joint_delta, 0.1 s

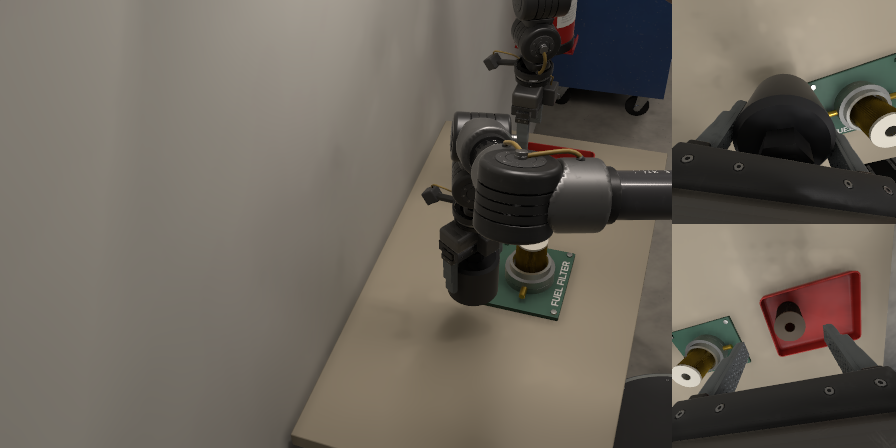R joints 115 29 -117 138 -64 4 -148, 380 -205 180, 0 0 -100, -30 -95 0, 90. L joints 101 17 -111 107 -70 5 132, 485 124 132, 0 0 -100, -73 -68 0, 86. Torso joints 808. Camera 493 1133 1187, 16 -72 -68, -99 -12 -10

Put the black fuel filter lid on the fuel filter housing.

R498501499500500497499500 L546456510557510531599490 T501
